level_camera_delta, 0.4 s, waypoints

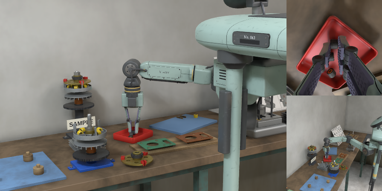R -54 543 1863, -1 100 0, 100 1 -6, 13. Base. Camera 1377, -1 21 98, 100 3 0

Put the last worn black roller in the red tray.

R500501500500500500515 B500500500
